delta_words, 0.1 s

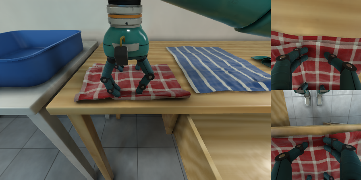R -19 175 229, -1 100 0, -100 -1 -2, 41, tips 0 -30 145, 12 27 146, -12 29 146. L -23 175 365, 1 100 0, 100 -1 3, 42, tips 0 31 146, 12 -29 146, -12 -28 146. Base. Head 0 38. Camera 972, 0 61 79, 100 0 0

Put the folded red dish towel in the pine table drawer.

R down 4 tipaway 0 close 5t500504500i500497501m500495500 L down 5 tipaway 0 close 7t500494500i500504501m500504501 B500500500
